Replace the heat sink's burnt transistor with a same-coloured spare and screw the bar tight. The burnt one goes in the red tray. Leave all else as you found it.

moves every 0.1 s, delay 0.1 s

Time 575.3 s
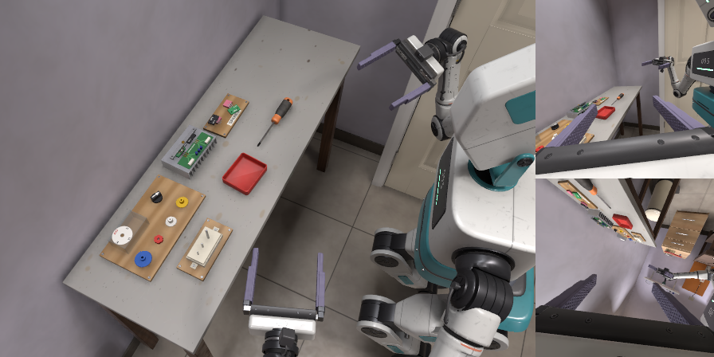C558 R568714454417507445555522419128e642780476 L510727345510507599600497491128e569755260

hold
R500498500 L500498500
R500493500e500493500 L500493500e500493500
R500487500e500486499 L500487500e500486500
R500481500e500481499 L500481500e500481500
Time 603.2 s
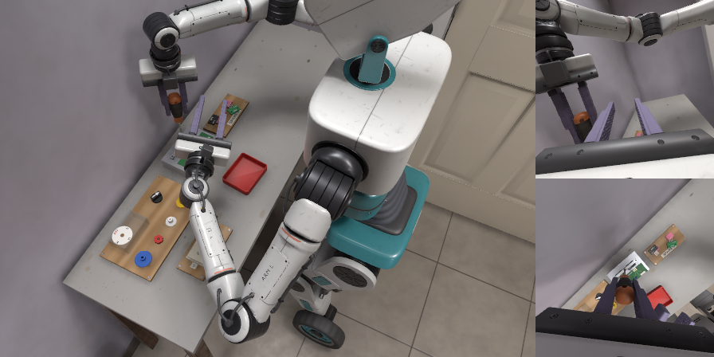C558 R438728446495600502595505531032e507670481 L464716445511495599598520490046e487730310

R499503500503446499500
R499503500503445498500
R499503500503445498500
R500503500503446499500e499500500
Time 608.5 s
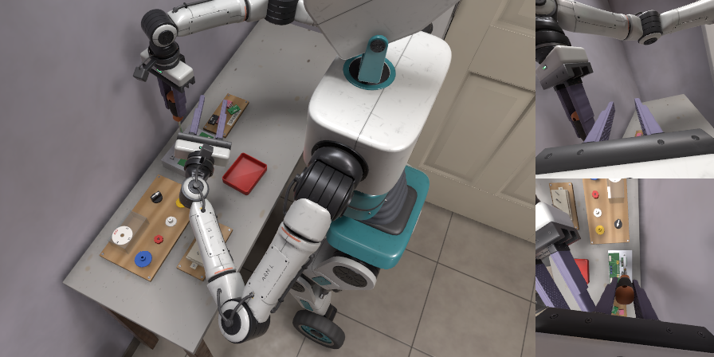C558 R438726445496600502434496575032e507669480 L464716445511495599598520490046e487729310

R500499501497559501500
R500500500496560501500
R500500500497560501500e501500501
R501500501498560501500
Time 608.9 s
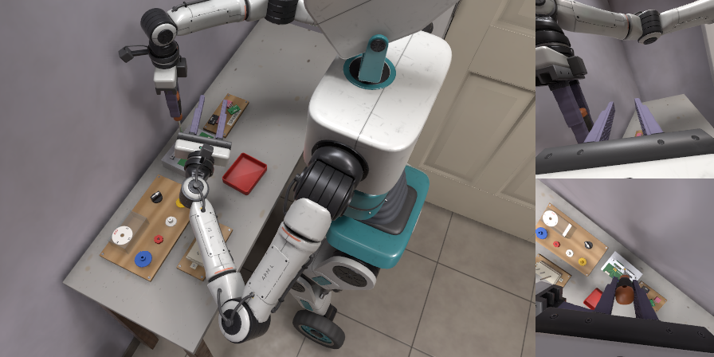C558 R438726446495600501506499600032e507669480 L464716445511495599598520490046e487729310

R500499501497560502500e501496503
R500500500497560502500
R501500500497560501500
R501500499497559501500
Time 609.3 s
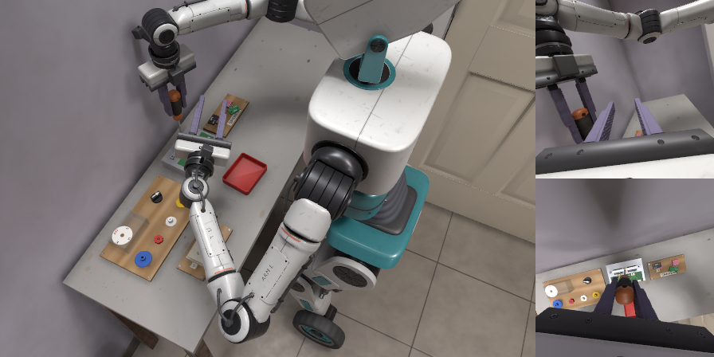C558 R438726446495600502582503557032e507668481 L464716446511495599598520490046e487730310

R500500500497559502500
R501501500497560502500e500500502
R501503500497555501500
R500505500499530501500
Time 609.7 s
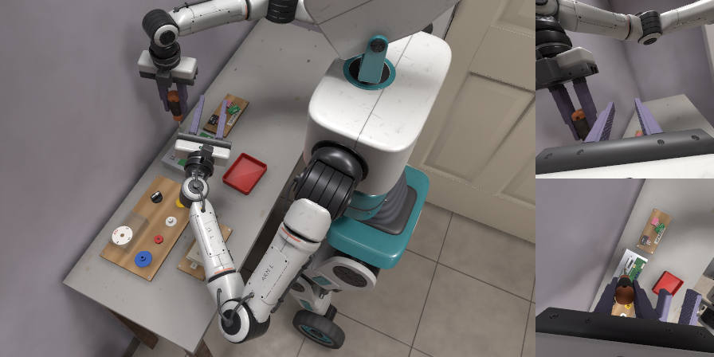C558 R439726446495600503592506462032e507669481 L464716445511495599598520490046e487729310

R500507500500500500500
R500505500501473499500
R500503500502455499500e500500501
R499503500503448499500
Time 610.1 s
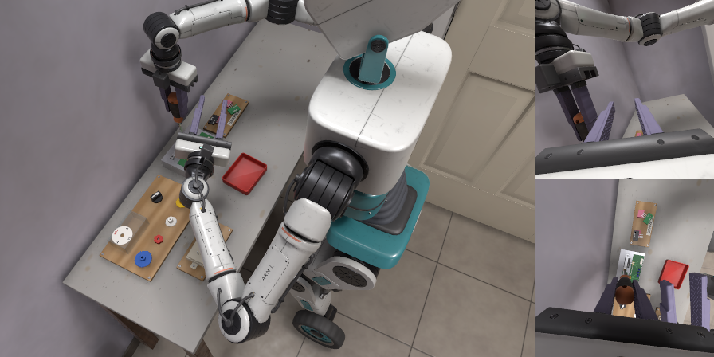C558 R439728446494600502593506464032e507670481 L464716445511495599598520490046e487729310

R499503500503446498500
R499503500503446498500e500499498
R500503500503446499500
R500503500502446499500
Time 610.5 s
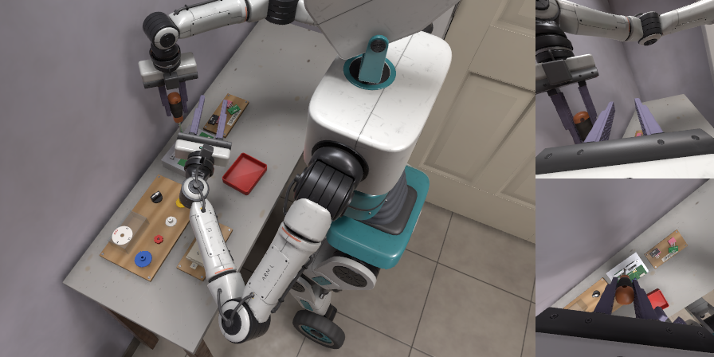C558 R438728446494600502587504549032e507669481 L464716445511495599598520490046e487730310

R499503500502445498500
R499503499503445498500
R500503499503446499500e499500499
R500503499502446499500
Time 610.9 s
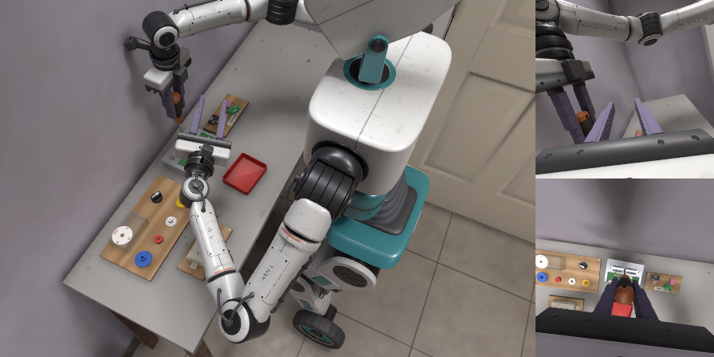C558 R438728446495600502526499597032e507670481 L464716445511495599598520490046e487729310

R500503500502446498500
R500503499503446498500e500499497
R501503499503445499500
R501503499503445498500
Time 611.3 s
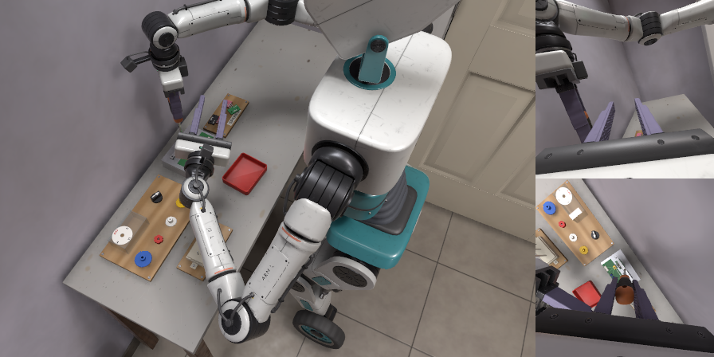C558 R438728446495600502458496591032e507670480 L464716445511495599598520490046e487730310

R500502500502451498500
R501498500501477499500
R501493500499507500500
R500493500498534500500e501494499
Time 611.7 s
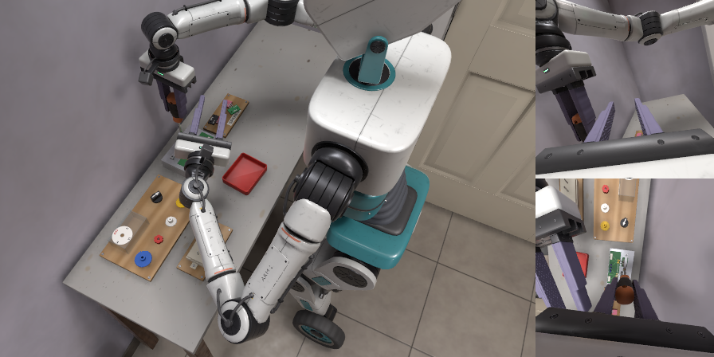C558 R438727445495600502414495552032e507670480 L464716445511495599598520490046e487730310

R500496500498551501500e500495499
R500499500498558501500e501497500
R500500501497560501500
R499500501497560501500
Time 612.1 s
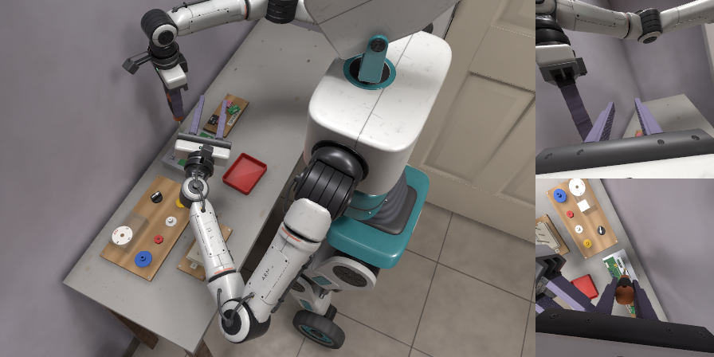C558 R438726445495600502462496593032e507668480 L464716445511495599598520490046e487729310

R500500501497560501500
R501500500497559502500e501500504
R501500501497559502500
R500500501497560501500e501499501
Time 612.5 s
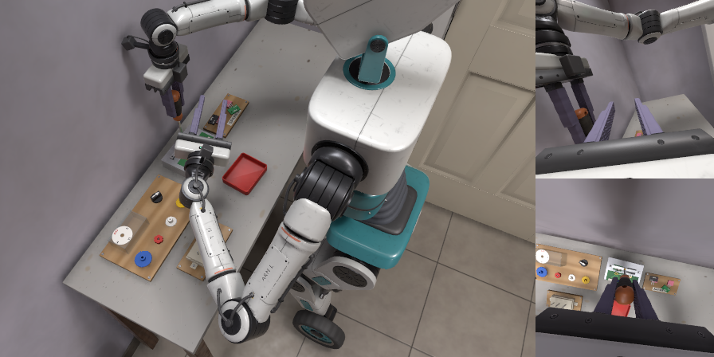C558 R438726446495600502549501587032e507669480 L464716445511495599598520490046e487729310

R500500500497560501500
R500499499497560502500
R501500499497560502500e501499502
R501501500497560501500
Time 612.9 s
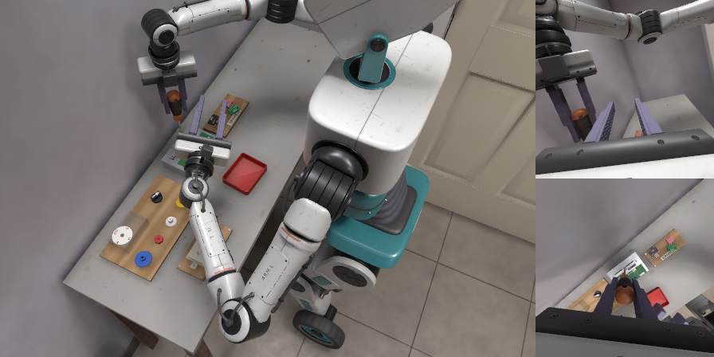C558 R438726446495600502599505516032e507669481 L464716445511495599598520490046e488729310

R500502500497555501500
R500506500
R500508500500503500500
hold
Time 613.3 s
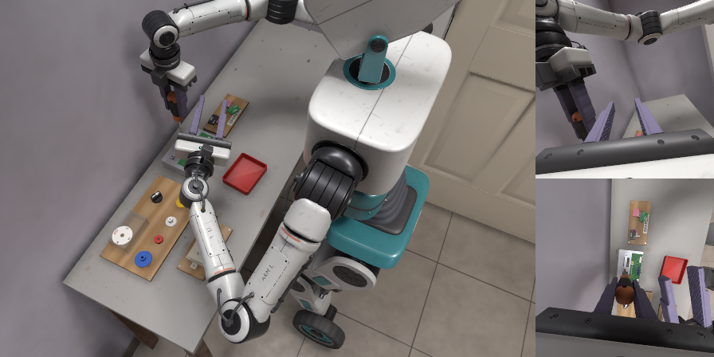C558 R439727446495600502585506448032e507669481 L464716445511495599598520490046e487729310

R500503500
R500503500500499500500
hold
hold
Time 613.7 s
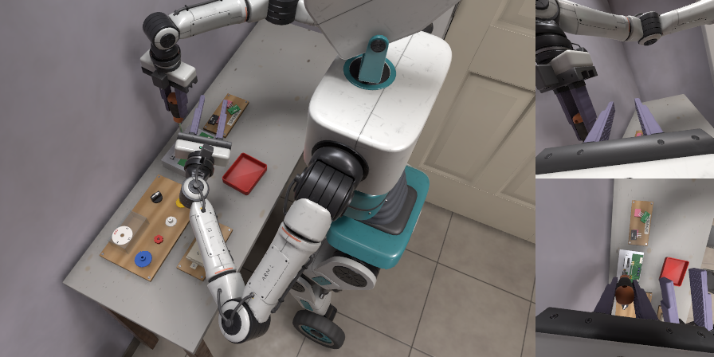C558 R439728446495600503587506452032e507670481 L464716445511495599598520490046e487729310

R500503500501478499500e501499501
R500503500502455499500
R500503500503446499500
R499503500503446498500e501500499
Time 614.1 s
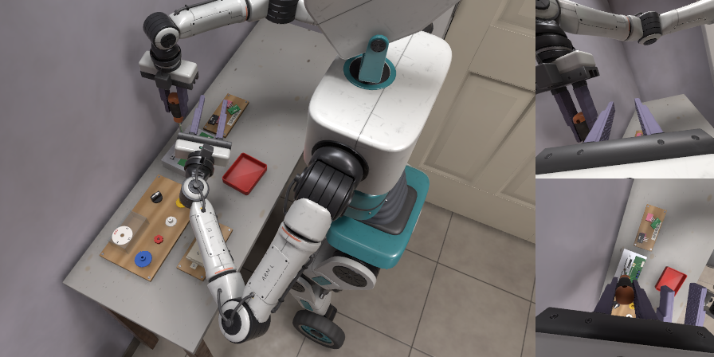C558 R439728446494600503599506491032e507670481 L464716445511495599598520490046e487729310

R499503500502446498500
R499503500502446498500
R500503500503445499500
R500503499503445499500e499500500
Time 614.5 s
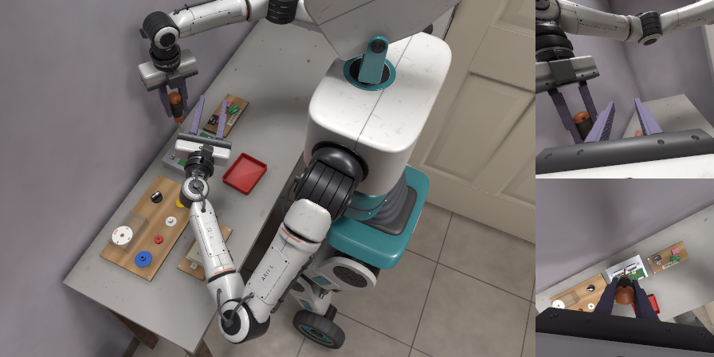C558 R438728446495600502582503557032e507670481 L464716445511495599598520490046e487730310

R500503500502446498500
R500503500502446498500
R500503499503445499500
R500503499503445499500e500498499
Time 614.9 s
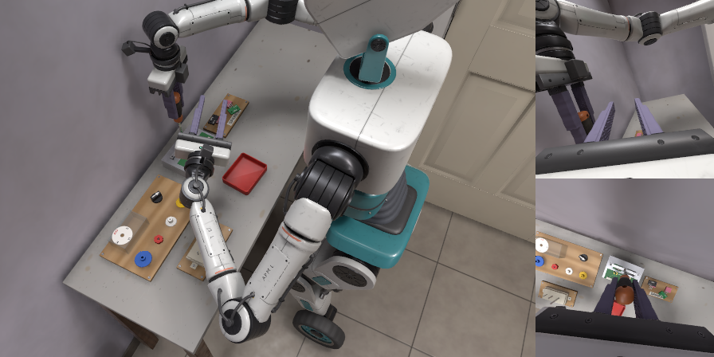C558 R438728446495600502516499599032e507670481 L464716445511495599598520490046e488729310

R500503499503446498500
R500503499503446498500
R501503499503446498500
R501502500502451498500
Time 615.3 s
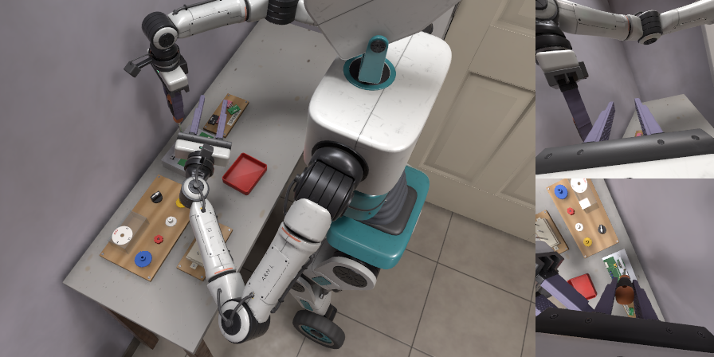C558 R438728445495600502440495580032e507669480 L464716445511495599598520490046e487730310

R501498500501476499500
R500493500499506500500
R500493500498534500500e501492498
R500496500498551501500
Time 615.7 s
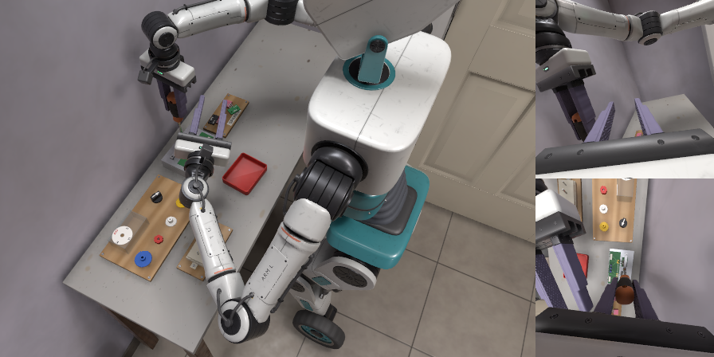C558 R438726445495600502417495555032e507669480 L464716446511495599598520490046e487730310

R500499501497558501500
R500500501497560501500
R500500501497560501500
R500500500497560501500e502497502
